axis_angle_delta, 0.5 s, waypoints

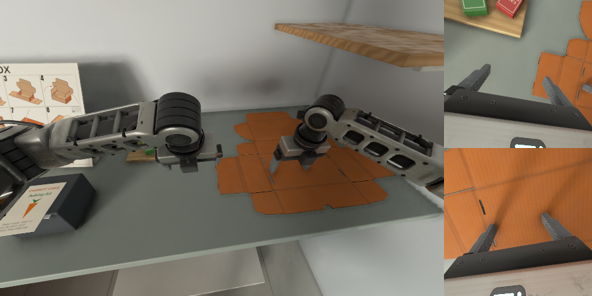R 503 -159 17, 21 5 -98, 24 -97 0, 96. L 427 113 82, 46 11 -88, 24 -97 0, 110. Base. Head 6 40. Camera 124 8 393, 76 8 -64, 10 -100 0

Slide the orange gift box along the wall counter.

right position: -2.2 8.4 -0.6; rotation: -0.61 0.65 0.45 0.4; gripper: 9.6
left position: 0.1 0.0 -0.1; rotation: -0.40 0.92 -0.01 0.1
base: 0.0 0.0 0.0
